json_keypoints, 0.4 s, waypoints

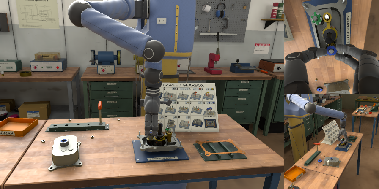R 805 -172 100, 0 0 -100, 100 -10 0, 24, tips 0 -26 159, 15 21 160, -15 21 160. Base. Camera 1659 -273 552, -95 6 -31, 6 100 2
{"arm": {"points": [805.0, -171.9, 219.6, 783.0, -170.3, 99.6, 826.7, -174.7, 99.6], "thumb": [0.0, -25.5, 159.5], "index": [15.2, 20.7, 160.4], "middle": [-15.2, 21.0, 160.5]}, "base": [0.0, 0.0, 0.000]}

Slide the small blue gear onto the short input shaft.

{"arm": {"points": [805.2, -171.9, 215.0, 790.5, -171.1, 95.0, 819.8, -174.1, 95.0], "thumb": [0.0, -17.1, 155.3], "index": [15.2, 14.7, 157.4], "middle": [-15.2, 14.5, 157.5]}}
